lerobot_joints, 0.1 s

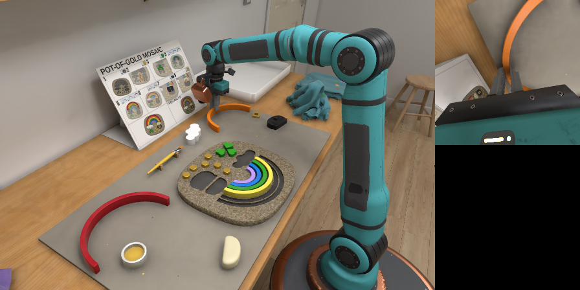R joints -2 11 98 0 72 -99, 750 25 40, -1 0 -100, -98 -19 1, 13. Camera -124 783 645, 61 -55 -57, -65 -76 2
{"j1.pos": -2.0, "j2.pos": 10.6, "j3.pos": 97.8, "j4.pos": 0.2, "j5.pos": 71.8, "j6.pos": -99.2, "grip.pos": 12}

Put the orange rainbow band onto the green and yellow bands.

{"j1.pos": -2.1, "j2.pos": 9.8, "j3.pos": 95.7, "j4.pos": 0.2, "j5.pos": 74.6, "j6.pos": -99.1, "grip.pos": 0}
